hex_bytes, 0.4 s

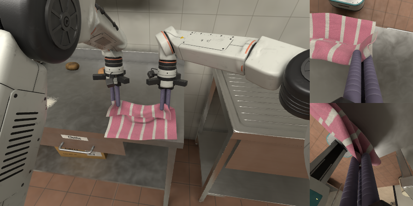R 39 431 474, -3 96 -27, 1 27 96, 9. L -159 432 501, -4 96 -27, -96 -11 -25, 8. Camera 1418, 0 65 76, 100 0 0

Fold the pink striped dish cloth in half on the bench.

775B599996527955FDF654CE6CD9938956629FAF71
